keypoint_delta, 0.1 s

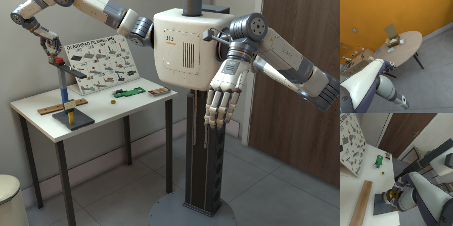R -572 520 1705, 1 100 1, 97 -2 23, 19, tips 15 29 124, 23 63 125, 7 63 125, -10 43 56, -22 41 51. L 125 408 815, 0 100 0, 53 0 84, 96, tips 15 12 123, 21 -106 124, 4 -106 125, -13 -107 122, -28 -104 102. Base. Camera 841, 0 45 90, 100 0 0

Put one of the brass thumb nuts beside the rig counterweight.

R500504500514499503485499496t501514496i499493498m500493497r500500500l501499501 L500500500 B500500500
